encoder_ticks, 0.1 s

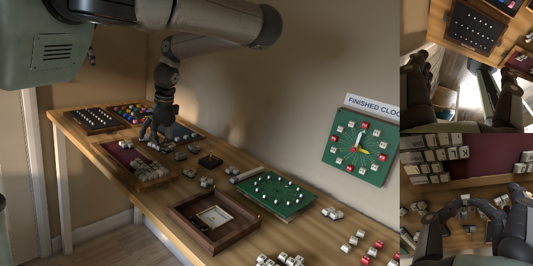R joints 85 32 -109 115 -69 -15 101, 422 -116 885, 3 5 -100, 34 94 5, 10, tips 0 -16 144, 23 79 145, 0 12 146, -23 80 144. L joints -37 137 27 117 -55 24 -120, 476 321 1082, 0 0 -100, 0 -100 0, 126, tips 0 76 145, 23 -74 147, 0 -74 147, -23 -74 147. Torso joints 809. Base. Camera -318 -627 1317, 82 41 -39, 49 -86 12
3016,2414,803,3360,1268,1880,3198,10,0,-16,144,23,79,145,0,12,146,-23,80,144,1632,3612,2356,3377,1417,2317,687,126,0,76,145,23,-74,147,0,-74,147,-23,-74,147,809,0,0,2048

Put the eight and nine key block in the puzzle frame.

2994,2379,805,3412,1249,1842,3283,0,0,-9,141,23,77,145,0,2,142,-23,78,145,1632,3612,2356,3376,1418,2317,687,126,0,76,145,23,-74,147,0,-74,147,-23,-74,147,810,0,0,2048
